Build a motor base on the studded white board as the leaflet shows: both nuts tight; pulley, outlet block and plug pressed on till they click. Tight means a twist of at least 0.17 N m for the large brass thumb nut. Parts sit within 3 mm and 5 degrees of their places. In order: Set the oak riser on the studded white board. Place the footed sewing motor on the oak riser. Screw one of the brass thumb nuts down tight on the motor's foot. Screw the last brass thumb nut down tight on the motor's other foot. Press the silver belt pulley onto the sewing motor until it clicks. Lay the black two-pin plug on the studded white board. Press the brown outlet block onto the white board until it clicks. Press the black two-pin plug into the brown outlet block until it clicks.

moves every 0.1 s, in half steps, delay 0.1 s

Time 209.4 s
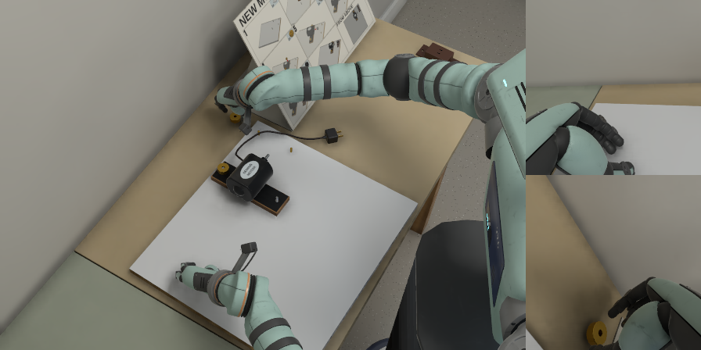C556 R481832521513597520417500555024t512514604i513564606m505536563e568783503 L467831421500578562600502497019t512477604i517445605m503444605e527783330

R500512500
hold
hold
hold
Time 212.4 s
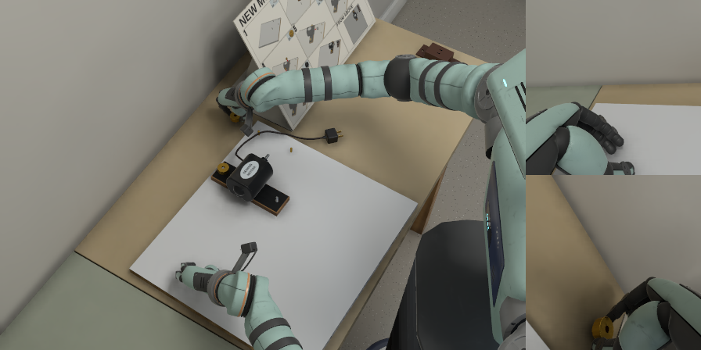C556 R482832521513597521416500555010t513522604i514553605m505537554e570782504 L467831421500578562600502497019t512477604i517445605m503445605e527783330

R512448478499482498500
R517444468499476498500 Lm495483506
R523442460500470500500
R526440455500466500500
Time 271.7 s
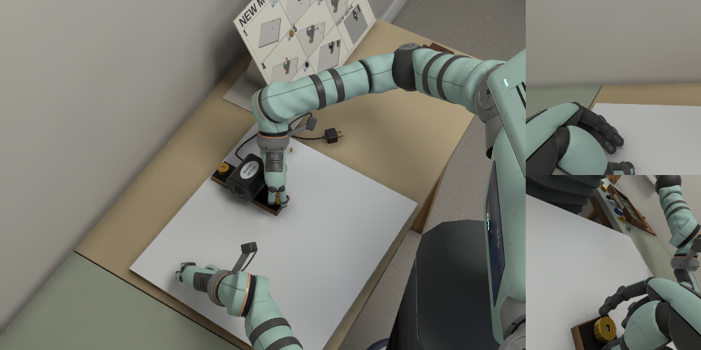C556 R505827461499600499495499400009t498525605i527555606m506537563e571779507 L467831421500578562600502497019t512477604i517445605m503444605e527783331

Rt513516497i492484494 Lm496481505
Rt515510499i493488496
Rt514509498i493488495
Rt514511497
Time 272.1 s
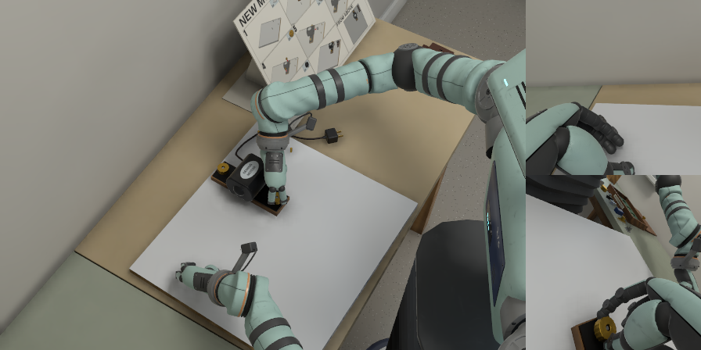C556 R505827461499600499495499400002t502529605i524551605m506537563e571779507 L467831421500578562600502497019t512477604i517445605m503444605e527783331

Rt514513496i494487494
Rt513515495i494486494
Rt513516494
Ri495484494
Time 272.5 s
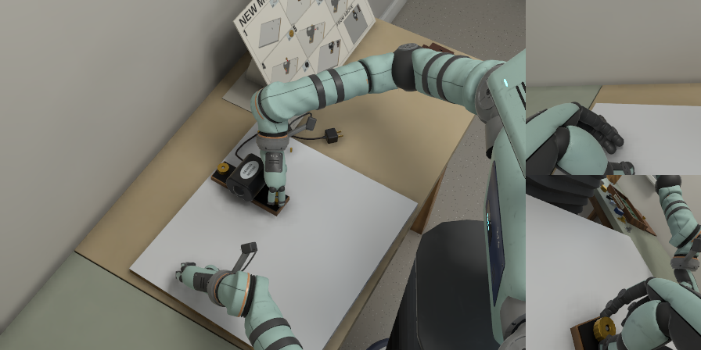C556 R505827461499600499495499400007t506526605i519554606m506537563e571779507 L467831421500578562600502497019t512477604i517445605m504444605e527783331

R498500501t512518493
hold
Rt505499500i498502500
Rt504496500i498504500 Lm495481505
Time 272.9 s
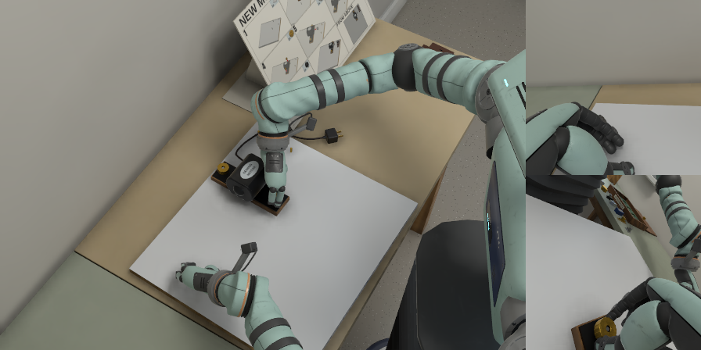C556 R505827461499600499496499400009t510525605i513556606m506537563e571779507 L467831421500578562600502497019t512477604i517445605m504444605e527783331

Rt504496500i499505500
Rt498497499i504502499
Rt490500500i510499500
Rt485505500i513495500
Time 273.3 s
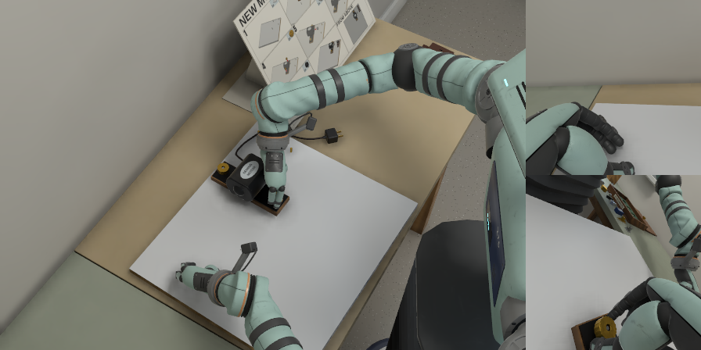C556 R505827462499600499495499400015t512521604i515560605m506537563e571779507 L467831421500578562600502497019t512477604i517445605m503444605e527783331

Rt487507500i511494500
Rt496509499i505492499
Rt506513499i496488498
Rt513516497i492484495
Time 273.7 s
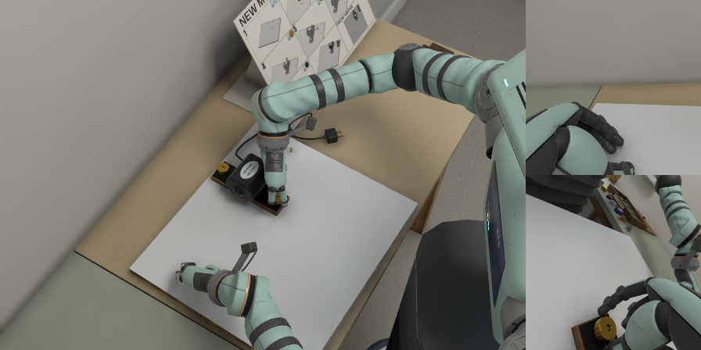C556 R505827461499600499495499400004t499528604i527552605m506537563e571779507 L467831421500578562600502497019t512477604i517445605m503444605e527783331

Rt515511499i493487496
hold
Rt514511498i494488495
Rt513512496i493487494
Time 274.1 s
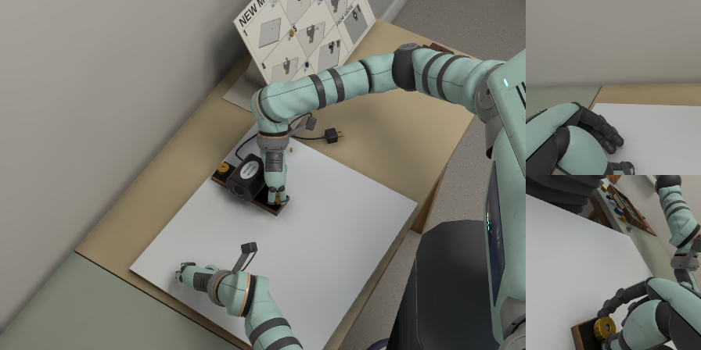C556 R505827461499600499495499400002t503529605i524551606m506537563e571779507 L467831421500578562600502497019t512477604i517445605m503444605e527783331

Rt514513495
Rt515514495i494486494
Rt515515495i494485494
Rt515515494
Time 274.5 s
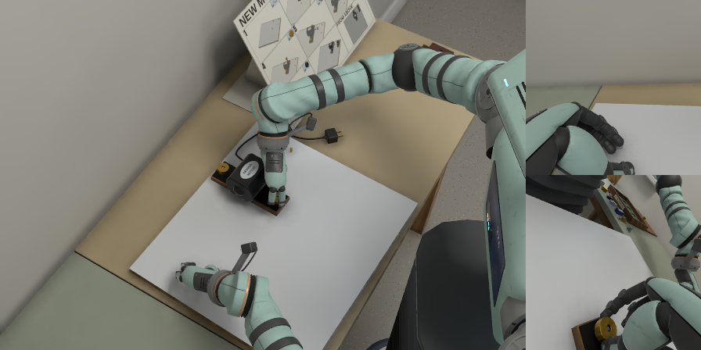C556 R505827461500600499496499400005t503528604i519554606m506537563e571779507 L467831421500578562600502497019t512477604i517445605m503444605e527783331

Rt515516494
Rt510516494i499484494
Rt509509498i499491497
Rt508498500i498501499
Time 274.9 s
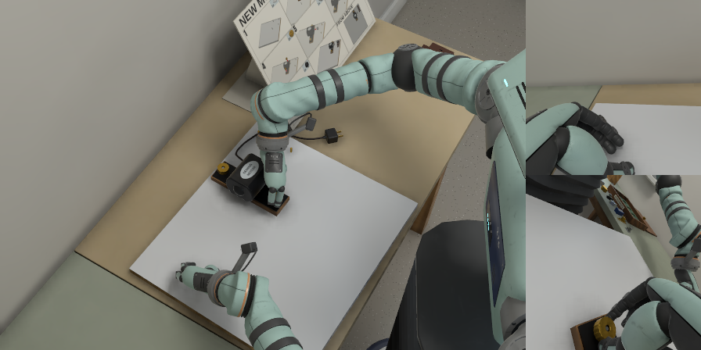C556 R505827461499600499496499400008t506526604i513555605m506537563e571779507 L467831421500578562600502497019t512477604i517445605m503445605e527783331

Rt508494501i498505500
hold
Rt502497500i500503500
hold
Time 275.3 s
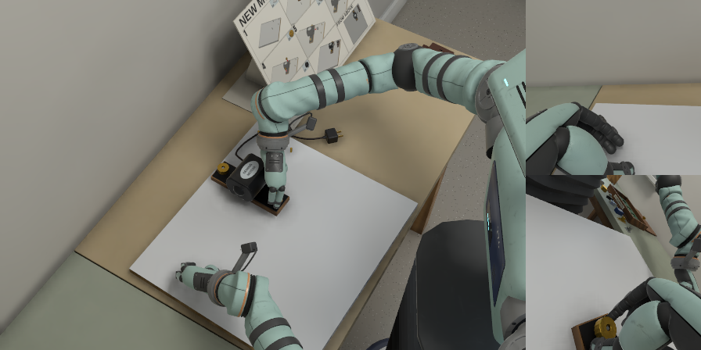C556 R505827462499600499495499400016t513520604i512560605m506537563e571779507 L467831421500578562600502497019t512477604i517445605m503444605e527783331

Ri501501500
Ri500499500
Ri500499500m500500499 Lm496481505
Rt499499500m500499499
Rt499500500i500499500
Rt499504500i500495500
Rt500504500
Rt500504500i500495500
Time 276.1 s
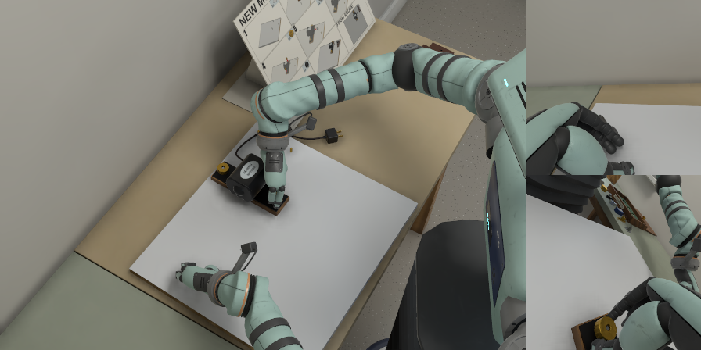C556 R505827461499600499495499400012t512522604i512558606m506536562e571779507 L467831421500578562600502497019t512477604i517445605m503444605e527783331

Rt500504500i500501500
Rt500501500i500497499
Rt501506498i502490497m500500499
Rt501512496i502484495m500500497
Rt502515496i503483495
Rm500500497
Rm500500497 Lm495481505
hold
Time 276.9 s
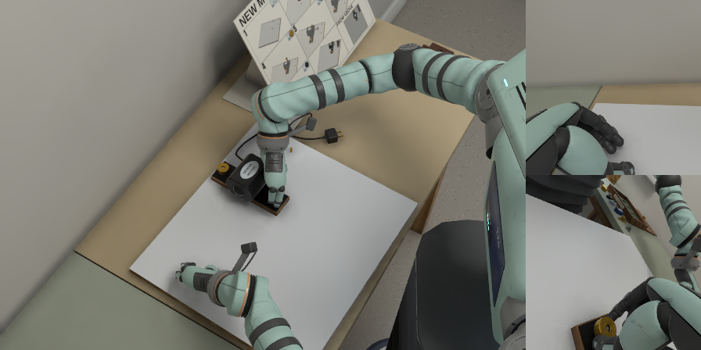C556 R505827461499600499495499400009t513525604i513556605m506536559e571779507 L467831421500578562600502497019t512477604i517445605m504444605e527783331

Rt501514495m500500497
Rt502518494i502483494m500500501
Rt501506498i501494498m500500502
Rt500495500i500505500m500500503
Rt498495500i503504500m500500503
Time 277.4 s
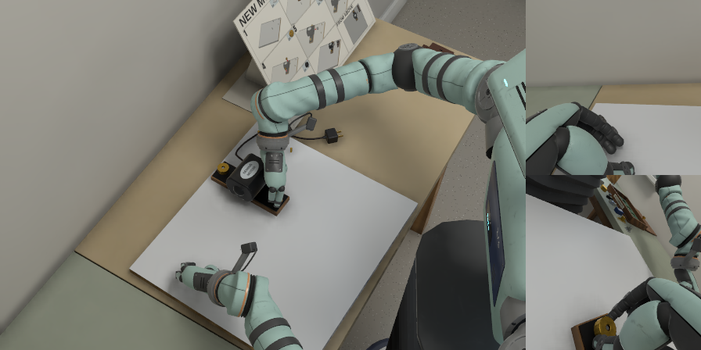C556 R505827461499600499495499400009t513525604i513556605m506536558e571779507 L467831421500578562600502497019t512477604i517445605m503444605e527783331

Rt492498500i507502500
Rt488503500i512497500m500500502
Rt487506500i512494500
Rt493508500i507493500m500501502
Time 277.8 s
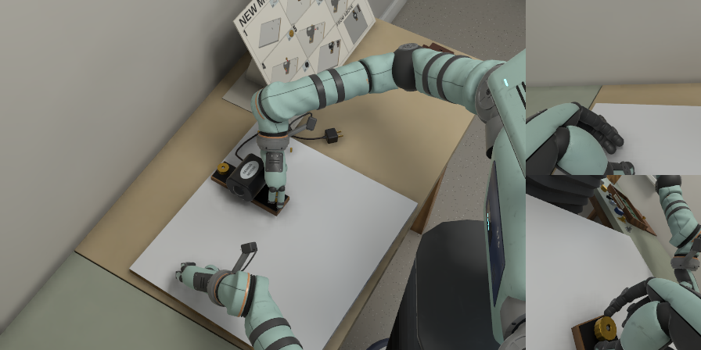C556 R505827462499600499495499400012t503523604i523558605m506536561e571779507 L467831421500578562600502497019t512477604i517445605m503444605e527783331

Rt502511500i499490499
Rt510515498i492485496
Rt513516497i491484494
Rt515510499i494488496m500500501
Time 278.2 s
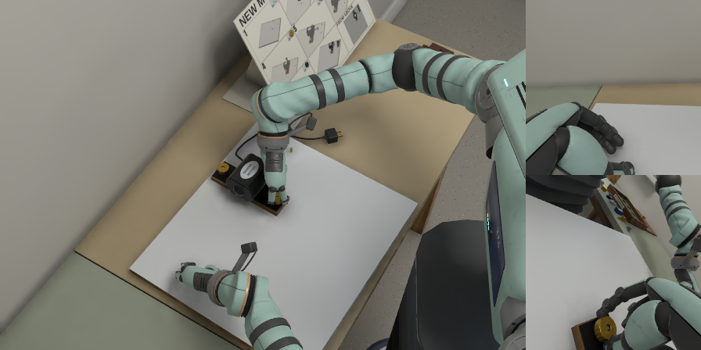C556 R505827462499600499495499400001t500530604i525550605m506537562e571779507 L467831421500578562600502497019t512477604i517445605m503444605e527783331

Rt515510498i494488495
Rt515511497
Rt514513495i493487494
Rt513514495i493487494
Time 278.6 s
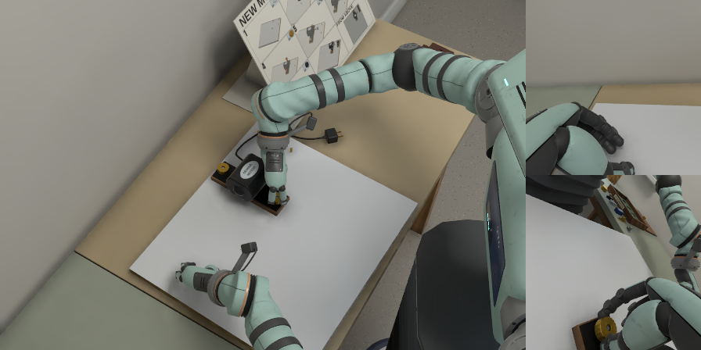C556 R505827462499600499495499400004t504528605i524551605m506537563e571779507 L467831421500578562600502497020t512477604i517445605m503444605e527783331

Rt513515494
Rt513517494i494486494
Lm496482505
Rt513518494
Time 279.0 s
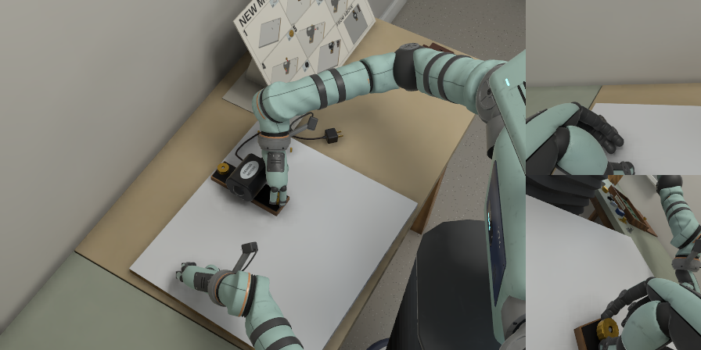C556 R506827462499600499496499400007t505526604i518554605m506537563e571779507 L467831421500578562600502497020t512477604i517445605m503444605e527783331

Rt508514496i499487496 Lm496482505
Rt507504499i499497499
Rt506495500i499505500
hold
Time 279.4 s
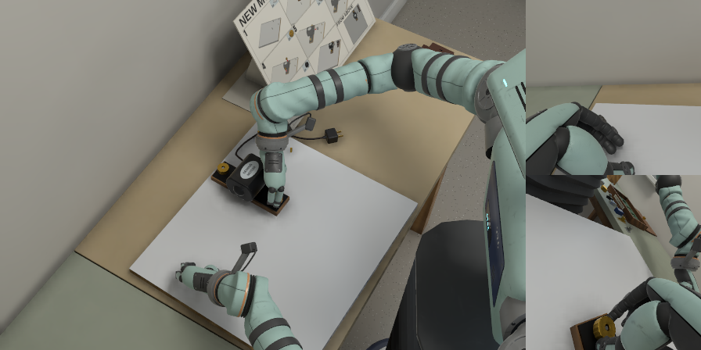C556 R505827461499600499496499400010t509524604i513557605m506537563e571779507 L467831421500578562600502497019t512477604i517445605m504445605e527783330

hold
Rt501498500i501502500
Rt499499500
Rt500501500i499500500
Rt500499500i500499500
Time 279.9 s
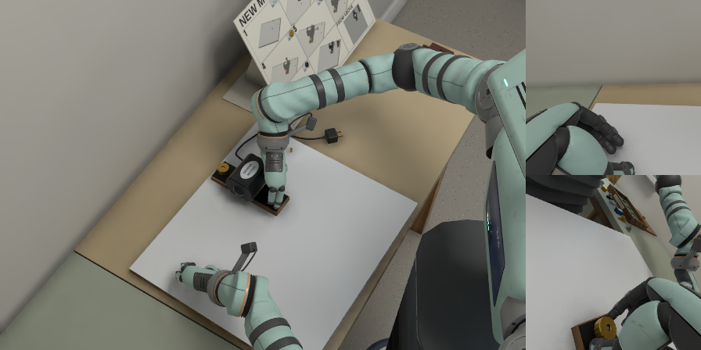C556 R505827461499600499495499400016t513520604i513560605m505536563e571779507 L467831421500578562600502497019t512477604i517445605m504444605e527783331

Rt499499500i500499500m499499499
Rm500499499
Rt499494500i500504500m500500499
Rt500491500i500508500
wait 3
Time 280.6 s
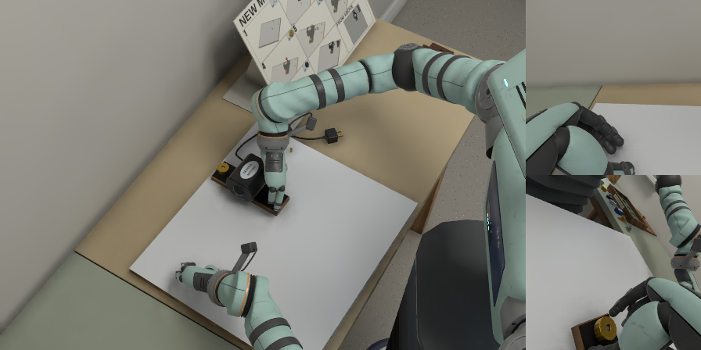C556 R505827461499600499495499400029t513511604i513568605m506537562e571779507 L467831421500578562600502497019t512477604i517445605m504444605e527783331

hold
R498498499 Lm495481505
R498492499
R498484499
R498474499502500499500
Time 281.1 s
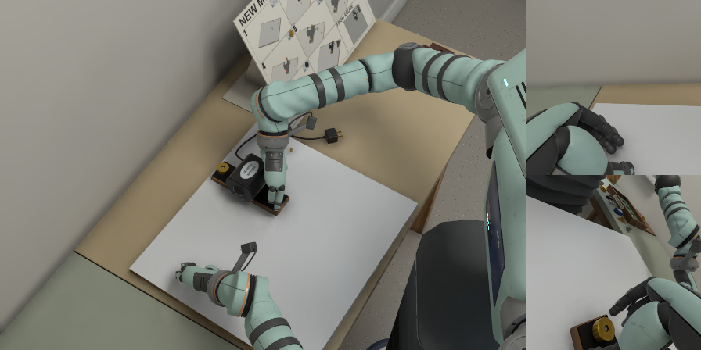C556 R505825461499600499495499400029t513511604i513568605m506537562e571779508 L467831421500578562600502497019t512477604i517445605m503444605e527783331

R499466498
R499462498501500498500
R498466499
R498474499
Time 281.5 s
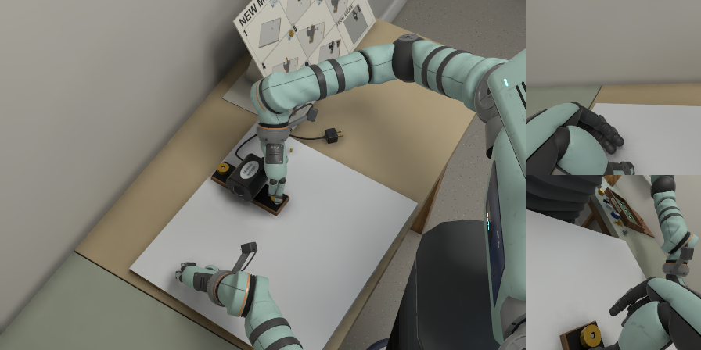C556 R505819461500600500495500400029t513511604i513568605m506537562e570775510 L467831421500578562600502497019t512477604i517445605m503444605e527783331

R498482499
hold
hold
hold
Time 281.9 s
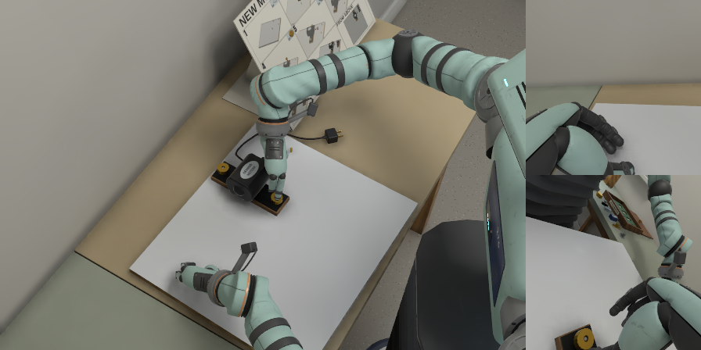C556 R505816461500600500495500400029t513511604i513568605m506537562e570773511 L467831421500578562600502497019t512477604i517445605m503444605e527783331

Rt500499500i500501500
Rt500496501i501505501m499500507
Rt500489501i503513501m499505524
Rt500483499i505515500m499527538
Rt500484498i505514498m501547534
Rt500489498i503509498m502544518
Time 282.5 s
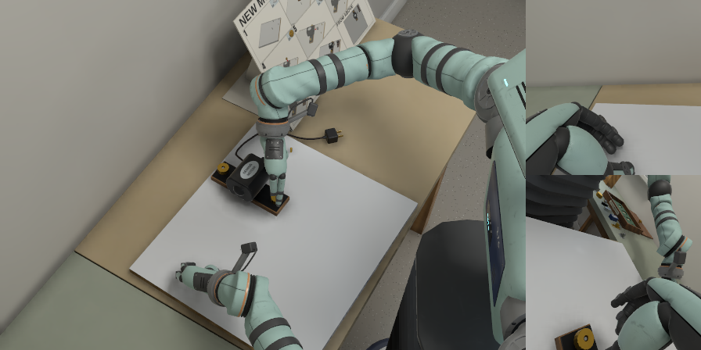C556 R505816461500600500495500400065t513495604i518584606m505560602e570773511 L467831421500578562600502497019t512477604i517445605m503444605e527783331

Ri502505499m500528504
Rm500513499
Ri501500500
Rt500504501i501493501m500495499
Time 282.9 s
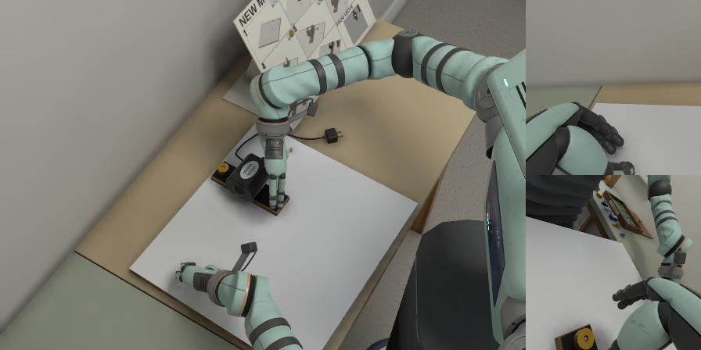C556 R505816461500600500495500400081t513490603i520589604m505589605e570773511 L467831421500578562600502497019t512477604i517445605m503444605e527783331

Rt500509501i500488501m500488500
Rt500513501i500487500m500488500
Rt500513500i500488500m500487500
Rt500511500i500488500m500488500
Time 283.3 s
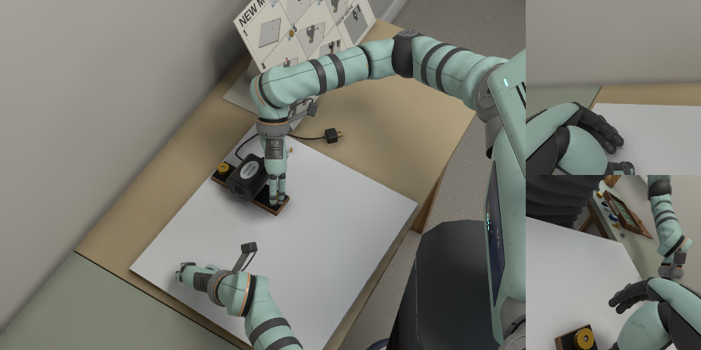C556 R505816461500600500495500400059t513503605i520574605m505575605e570773511 L467831421500578562600502497019t512477604i517445605m503444605e527783331

Rt500512500i500488500m500488500
Rt500503500i500499500m500499500
Rt500508500i500498500m500498500
Rt500502500i500497500m500496500
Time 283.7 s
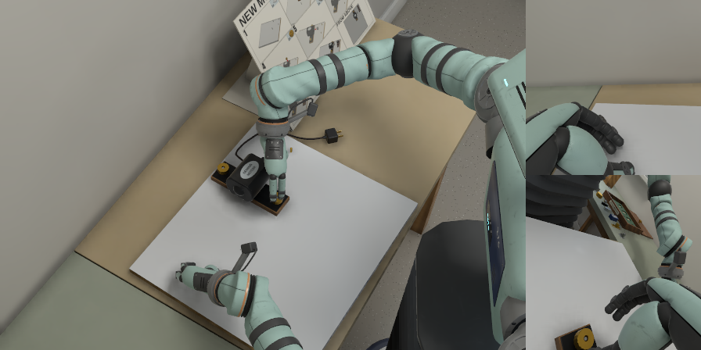C556 R505816461500600500495500400043t513512605i520566605m505567605e570773511 L467831421500578562600502497019t512477604i517445605m503444605e527783331

Rt500504500
Rt500503500i500498500m500499500
Rt500510498i500495499m500496499
Rt500500499i500499500m500499500
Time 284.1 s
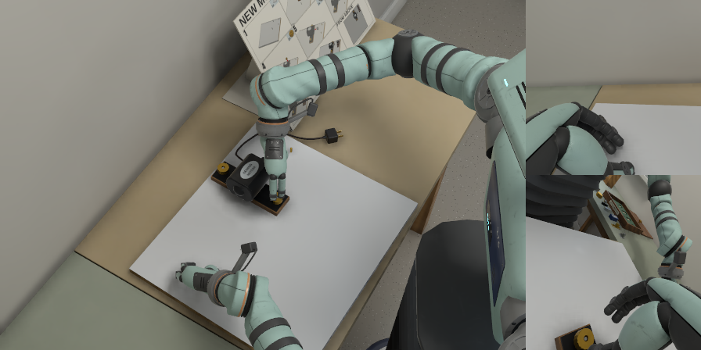C556 R505816461500600500495500400032t513517604i520561605m505563605e570773511 L467831421500578562600502497019t512477604i517445605m503444605e527783331

Rt500499500 Lm496481505
hold
Ri500501500
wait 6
R498502501
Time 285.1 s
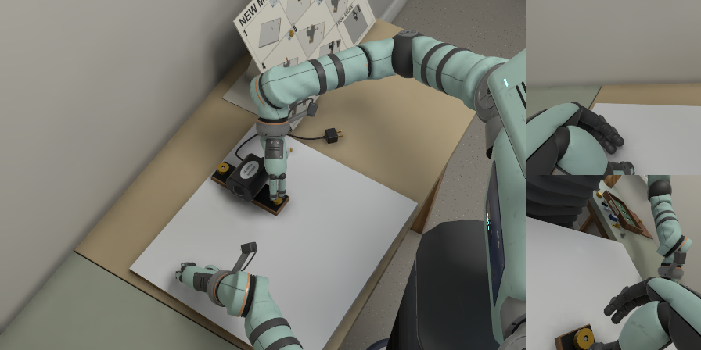C556 R505816461500600500495500400033t513516604i520562605m505562605e570773511 L467831421500578562600502497019t512477604i517445605m503444605e527783331

R498506501
R498510499
R498514499
R498518499
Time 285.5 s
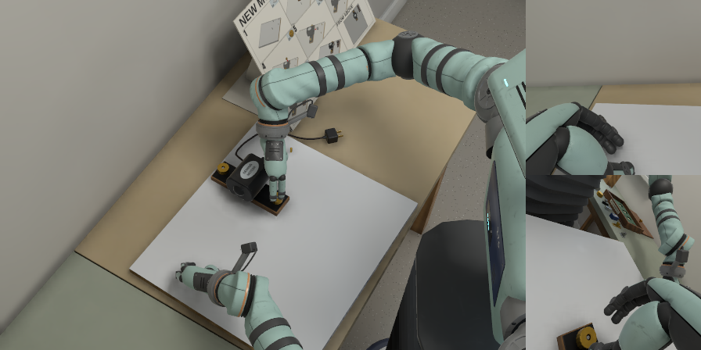C556 R505817461500600500495500400033t513516604i520562605m505562605e570774510 L467831421500578562600502497019t512477604i517445605m503444605e527783331

R498518499 Lm495481505
R498516499
R498512501
R498506501
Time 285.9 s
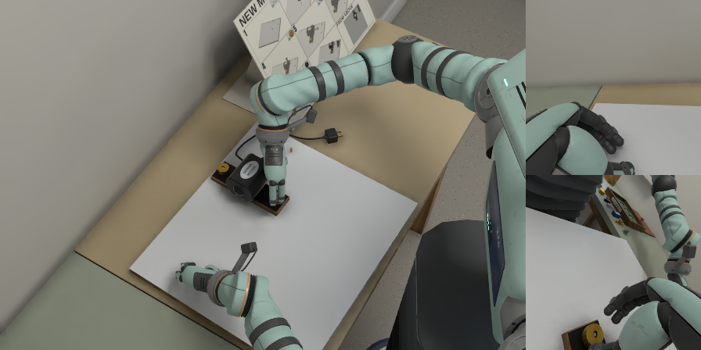C556 R505822461500600500495500400033t513516604i520562605m505562605e570776509 L467831421500578562600502497019t512477604i517445605m503444605e527783331

R498502499
hold
hold
R498502499
R498506499
